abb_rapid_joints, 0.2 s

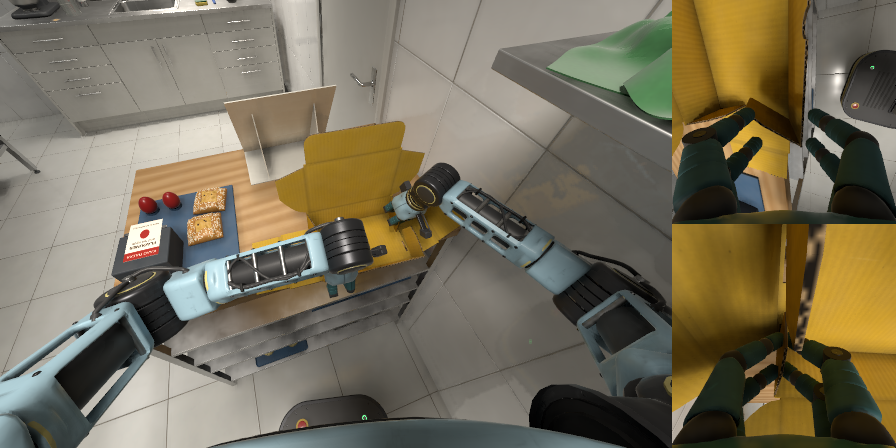R joints 39 43 -48 94 45 -71 -68, 571 -225 953, 41 10 -91, -26 97 -1, 0, tips 18 -6 130, 19 7 131, -19 1 129, -19 -12 125. L joints 51 9 -77 105 33 -104 89, 404 -35 987, 34 4 -94, -93 -13 -34, 54, tips 18 32 131, 19 -38 131, -19 -33 131, -19 33 131. Torso joints 817. Base. Head -6 52. Camera 126 -8 1510, 61 -7 -79, -11 -99 0
T_ROB_R: MoveAbsJ [38.8,42.9,-47.8,93.8,45.4,-70.7,-67.6], vmax, fine, tool0;
T_ROB_R: g_MoveTo 0.0;
T_ROB_R: Set_thumb [18.4,-5.8,130.4];
T_ROB_R: Set_index [18.6,6.5,130.7];
T_ROB_R: Set_middle [-18.6,1.0,129.3];
T_ROB_R: Set_ring [-18.6,-12.2,124.9];
T_ROB_L: MoveAbsJ [51.0,9.2,-76.7,105.3,32.6,-104.5,89.4], vmax, fine, tool0;
T_ROB_L: g_MoveTo 54.4;
T_ROB_L: Set_thumb [18.4,32.5,131.1];
T_ROB_L: Set_index [18.6,-38.2,131.4];
T_ROB_L: Set_middle [-18.6,-32.8,131.3];
T_ROB_L: Set_ring [-18.6,33.3,130.6];
Set_torso [816.9];
Set_base [0.0,0.0,0.0];
Set_head [-6.1,52.0];

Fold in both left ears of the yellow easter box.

T_ROB_R: MoveAbsJ [38.5,42.7,-48.1,93.3,45.0,-70.0,-67.8], vmax, fine, tool0;
T_ROB_R: g_MoveTo 0.2;
T_ROB_R: Set_thumb [18.1,16.0,118.4];
T_ROB_R: Set_index [18.6,-30.4,101.8];
T_ROB_R: Set_middle [-18.6,-14.4,120.9];
T_ROB_R: Set_ring [-18.6,11.5,109.9];
T_ROB_L: MoveAbsJ [54.2,10.3,-73.9,107.3,38.5,-105.9,80.6], vmax, fine, tool0;
T_ROB_L: g_MoveTo 55.2;
T_ROB_L: Set_thumb [18.4,32.6,130.7];
T_ROB_L: Set_index [18.6,-38.8,130.5];
T_ROB_L: Set_middle [-18.6,-32.4,131.5];
T_ROB_L: Set_ring [-18.6,33.6,131.3];
